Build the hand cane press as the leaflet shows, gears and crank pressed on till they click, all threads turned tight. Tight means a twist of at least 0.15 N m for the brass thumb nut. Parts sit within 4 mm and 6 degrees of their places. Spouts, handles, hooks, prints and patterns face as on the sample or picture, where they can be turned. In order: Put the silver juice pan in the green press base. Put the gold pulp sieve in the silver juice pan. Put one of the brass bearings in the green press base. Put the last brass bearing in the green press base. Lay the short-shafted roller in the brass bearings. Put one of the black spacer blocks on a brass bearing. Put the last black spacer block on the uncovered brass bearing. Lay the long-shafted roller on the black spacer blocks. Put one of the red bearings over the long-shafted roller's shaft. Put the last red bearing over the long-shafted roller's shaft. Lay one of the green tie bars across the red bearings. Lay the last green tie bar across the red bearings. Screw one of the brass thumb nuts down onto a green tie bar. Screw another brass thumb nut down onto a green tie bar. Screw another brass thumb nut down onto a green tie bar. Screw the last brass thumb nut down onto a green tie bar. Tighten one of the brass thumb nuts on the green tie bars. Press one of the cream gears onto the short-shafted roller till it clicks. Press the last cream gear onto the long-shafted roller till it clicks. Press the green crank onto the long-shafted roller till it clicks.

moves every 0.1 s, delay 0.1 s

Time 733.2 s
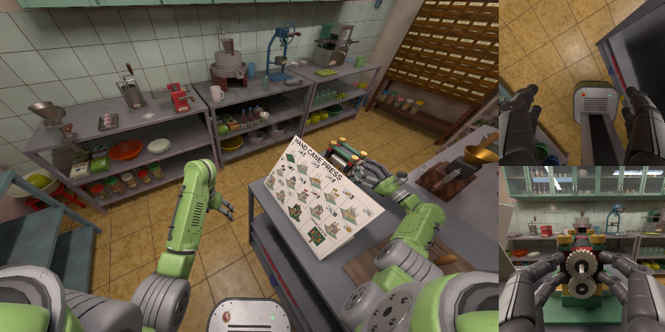C547 R623630377453499588588499547051t518467647i518534647m482533647r482467647e593611277 L463652333500600500600500499126t518574647i518426647m482426647r482574647e452611260

R501499496
hold
hold
hold
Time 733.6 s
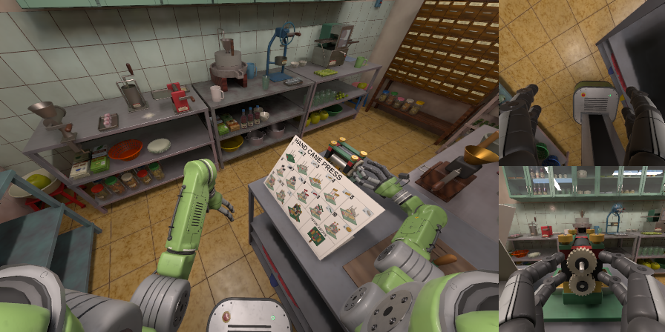C547 R624630376453499588588499547051t518467647i518533647m482533647r482467647e593611276 L463652333500600500600500499126t518574647i518426647m482426647r482574647e452611260

Rt500505500i500495500m500495500r500505500
hold
Rt500505500i500495500m500495500r500506500
Rt500505500i500495500m500495500r500506500
Rt500505500i500495500m500495500r500506500
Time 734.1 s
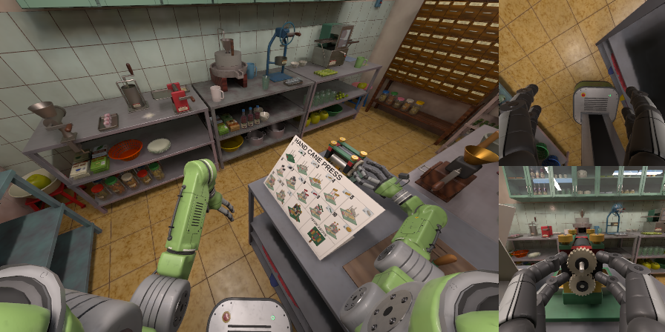C547 R624630376453499588588499547041t518472647i518529647m482529647r482471647e593611276 L463652333500600500600500499126t518574647i518426647m482426647r482574647e452611260

Rt500505500i500495500m500495500r500506500
Rt500505500i500495500m500495500r500506500
Rt500505500i500495500m500495500r500506500
Rt500505500i500495500m500495500r500506500
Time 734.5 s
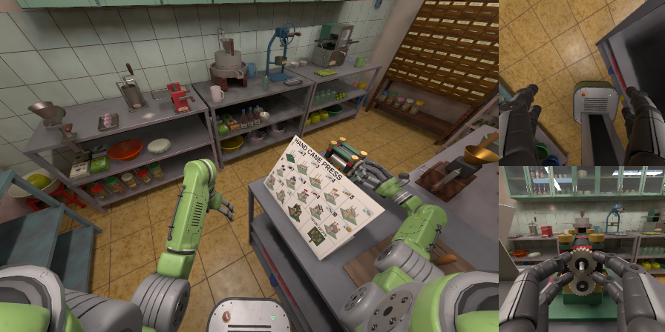C547 R624630376453499588588499547027t518479647i518522647m482522647r482480647e593611276 L463652333500600500600500499126t518574647i518426647m482426647r482574647e452611260

Rt500505500i500495500m500495500r500506500
Rt500505500i500495500m500495500r500506500
Rt500505500i500495500m500495500r500506500
Rt500505500i500495500m500495500r500506500
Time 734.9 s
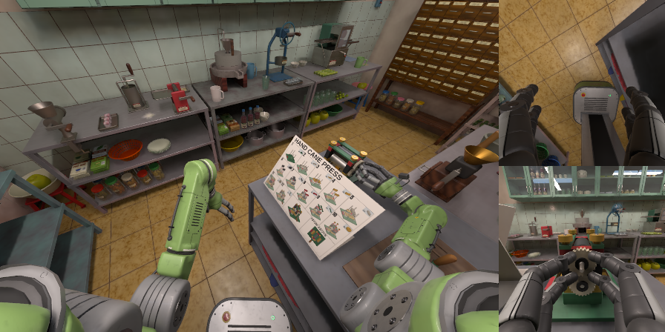C547 R624630376453499588588499547015t518486647i518516647m482516647r482487647e593611276 L463652333500600500600500499126t518574647i518426647m482426647r482574647e452611260

Rt500505500i500495500m500495500r500506500
Rt500505500i500495500m500494500r500506500
Rt500505500i500495500m500494500r500505500
Rt500505500i500495500m500494500
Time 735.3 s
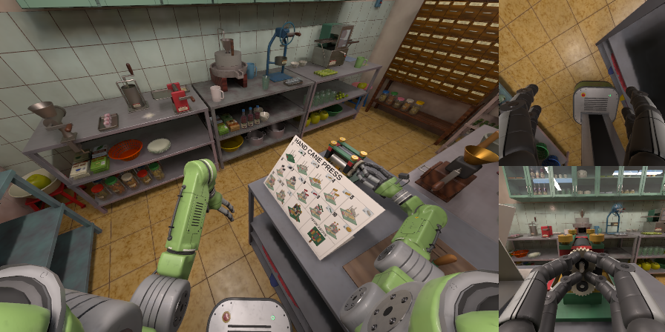C547 R624630376453499588588499547003t518492647i518511647m482510647r482493647e593611276 L463652333500600500600500499126t518574647i518426647m482426647r482574647e452611260

Ri500495500m500495500
R498498500t500504498i500494498m500493497r500507497
R497498501t500512494i500483492m500482491r500518491
R497499503t500508496i500489495m500488494r500512494
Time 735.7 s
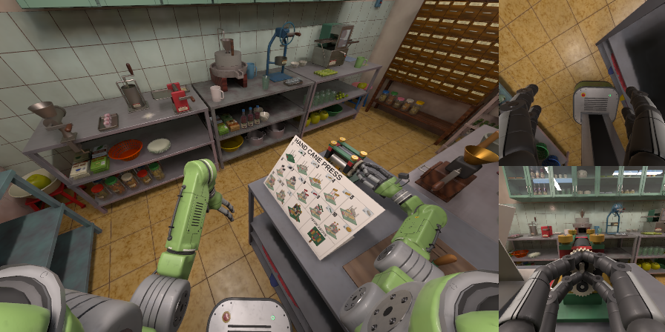C547 R623630376453499588588499547000t518495647i518507647m482506647r482494648e593611276 L463652333500600500600500499126t518574647i518426647m482426647r482574647e452611260

R497499504t500504499i500495498m500494498r500506497
R496499506
R494499508t500503498m500495497r500505497
R493499509t500513493i500481490m500481490r500519490
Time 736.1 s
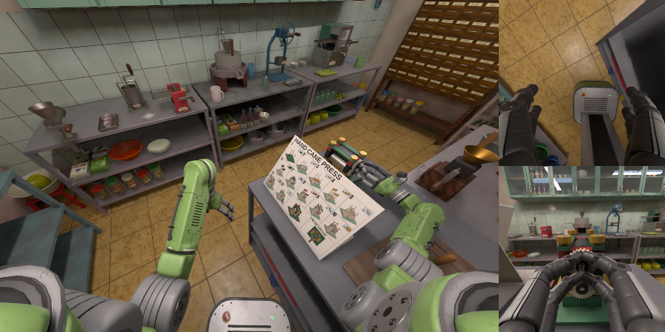C547 R623630378453499588588499547000t518495647i518507647m482506647r482494647e593611278 L463651333500600500600500499126t518574647i518426647m482426647r482574647e452611260

R492499510t500526483i500463474m500464474r500537474
R492499511t500532477i500456465m500456465r500545464
R492499513i500457466
R492499513m500458466r500544465
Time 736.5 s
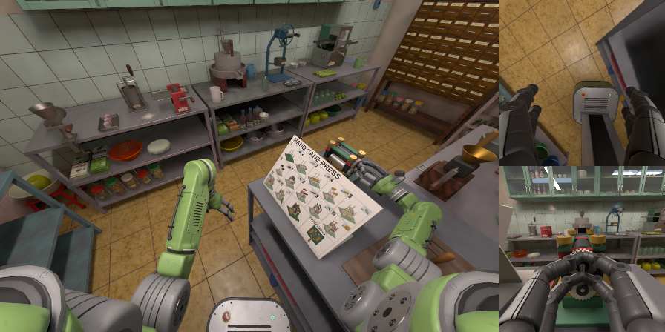C546 R622630380453499588588500547000t518497645i518506646m482504645r482495645e592611279 L463651333500600500600500499126t518574647i518426647m482426647r482574647e452611261

hold
hold
hold
R494499509t501526482i500462471m500463471r500539471
R496499505t501508493i500482488m500483488r500518488
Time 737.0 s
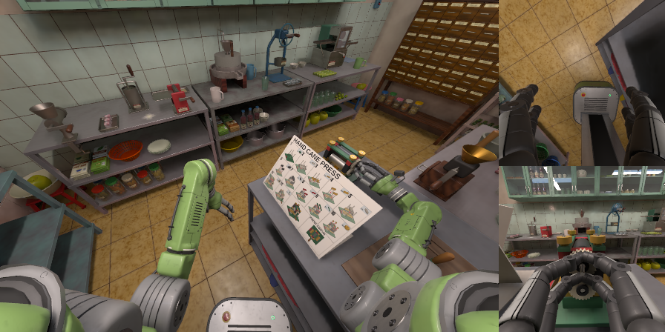C546 R622630380453499588588500547000t518497645i518506646m482504645r482495645e592611279 L463651334500600500600500499126t518574647i518426647m482426647r482574647e451611262

R500499497t501485500i500509499m500511499r500490499
R505498488500500500500t500477502i500520502m500521502r500479502
R509489480i500520503m500520503
R510479478
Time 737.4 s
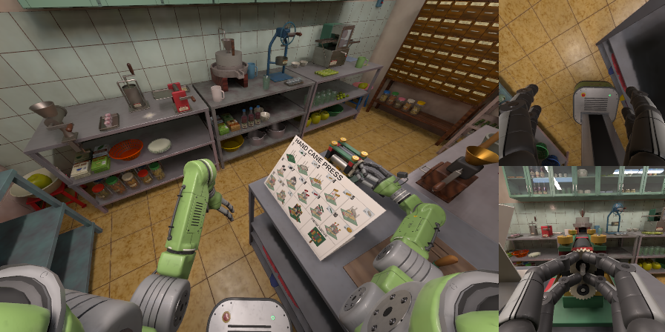C547 R623630377453499588588500547003t519489645i518508644m482508644r482492644e593612276 L463652333500600500600500499126t518574647i518426647m482426647r482574647e452611260

R507472482t500497500
R504472489m500502500r500498500
R501478495
R500485498
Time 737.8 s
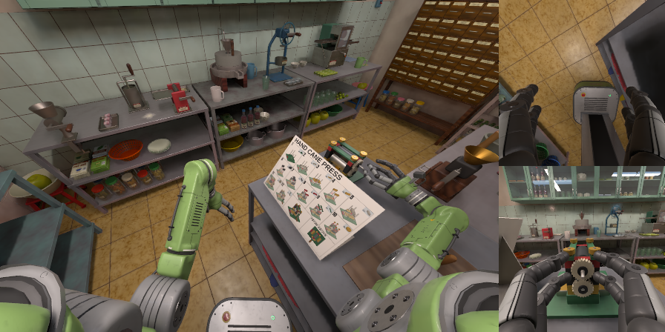C547 R627621370454499589589500546036t518474647i518526647m482525647r482475647e592610272 L463651333500600500600500499126t518574647i518426647m482426647r482574647e452611260

R499493498
hold
hold
hold
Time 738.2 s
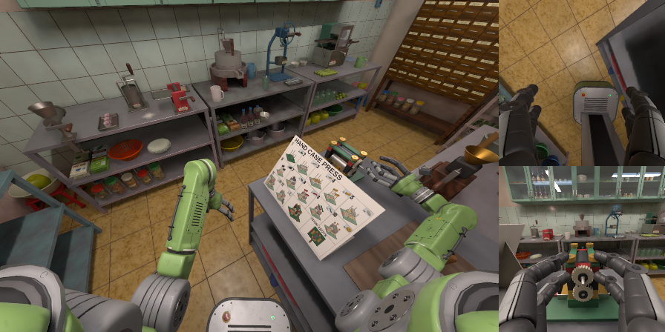C547 R627617369453499588588500547036t518474647i518526647m482526647r482474647e592609271 L463652333500600500600500499126t518574647i518426647m482426647r482574647e452611259

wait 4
R499498499
hold
hold
R499499499
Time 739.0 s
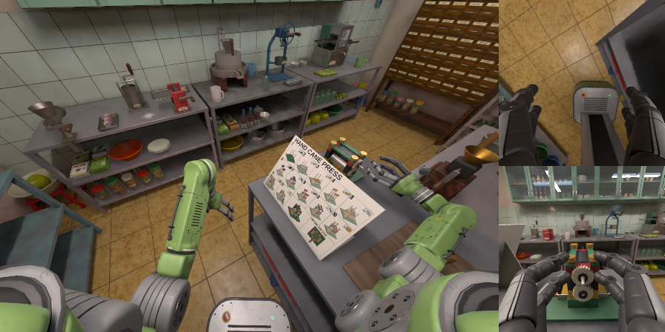C547 R627616369453499588588500547036t518474647i518526647m482526647r482474647e592609271 L463652333500600500600500499126t518574647i518426647m482426647r482574647e452611260

Re501496501 L499499499e500500501
R499494499e501492501 L499494499e500495501
R499485499e501487501 L499486499e500488501
R499478499e500483500 L499480499e500482501
R499476499e500481500 L499477499e500479501
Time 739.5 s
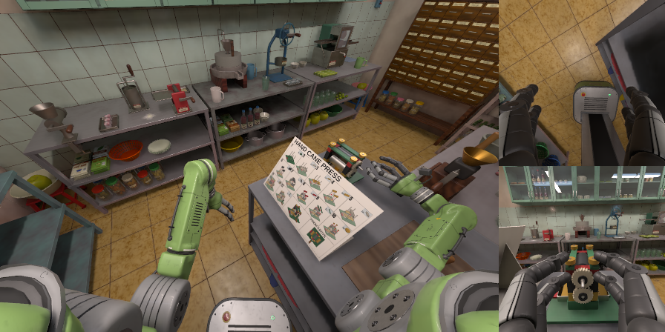C547 R627616369453499588588500547036t518474647i518526647m482526647r482474647e592609271 L463651332500600500600500499126t518574647i518426647m482426647r482574647e452611260

R499479499e501481501 L499480499e500480501
R499487499e501482501 L499487499e500485500
hold
hold
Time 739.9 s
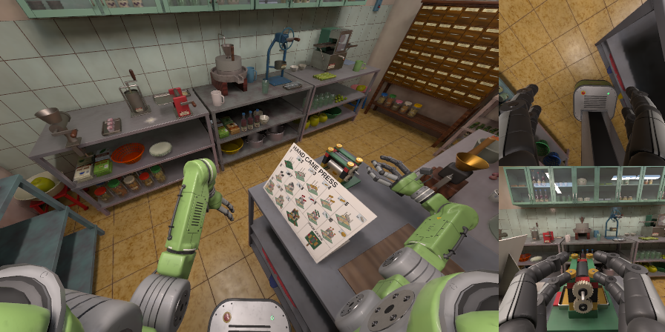C547 R627616369453499588588500547036t518474647i518526647m482526647r482474647e592609272 L463651333500600500600500499126t518574647i518426647m482426647r482574647e452611260

R499499499
hold
hold
R500499495500499497500
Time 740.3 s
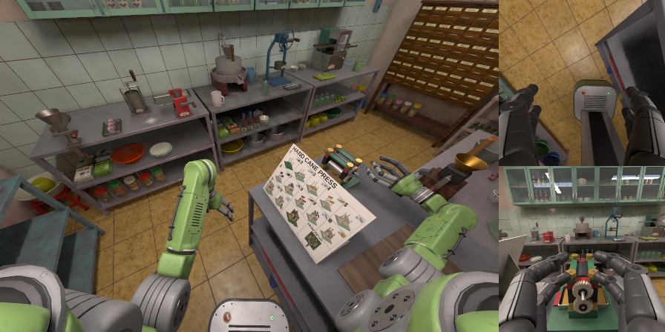C547 R627617369453499588588500547036t518474647i518526647m482526647r482474647e592609271 L463652333500600500600500499126t518574647i518426647m482426647r482574647e452612260

R501501490499499493500
R503504483499498487500
R504508476498496480500
R505511468497494474500
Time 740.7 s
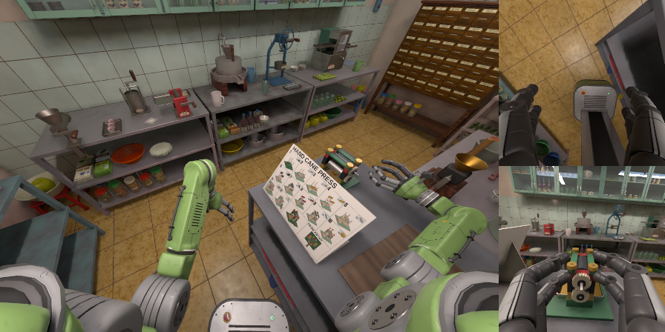C547 R628619364452507587586488549036t518474647i518526647m482526647r482474647e593609270 L463652333500600500600500499126t518574647i518426647m482426647r482574647e452612260

R507513461495493469500
R508514457494491466500
R509515455493488465500
R509517454492486465500
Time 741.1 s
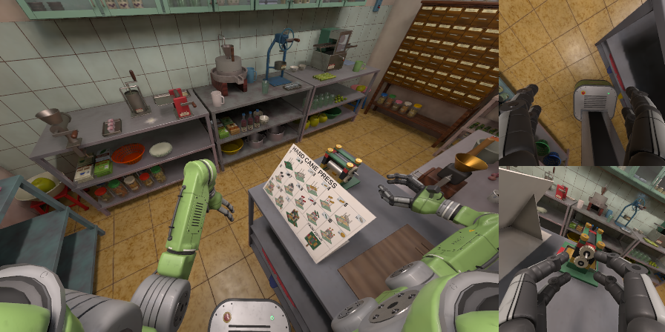C547 R632626347452536580567455560036t518474647i518526647m482526647r482474647e592608265 L463652333500600500600500499126t518574647i518426647m482426647r482574647e452612260

R509518453491485466500
R508517452489484467500
R508517451487483468500
R509518450486482470500
